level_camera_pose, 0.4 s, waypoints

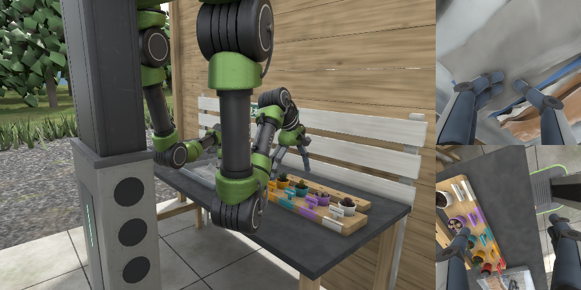R 227 307 854, 0 100 0, -90 0 -43, 126, tips 0 -75 145, 12 74 146, -12 74 146. L 20 496 1355, 0 100 0, 14 0 99, 16, tips 0 17 146, 12 -17 146, -12 -16 147. Base. Camera 1320, 0 25 97, 100 1 0
R557577463500600500410500457126t500500500i500500500m500500500 L505624589500600500514500599016t500500500i500500500m500500500 B500500500

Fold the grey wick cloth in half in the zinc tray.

R557577464 L504624588500600500514500599016i500501499m500501500
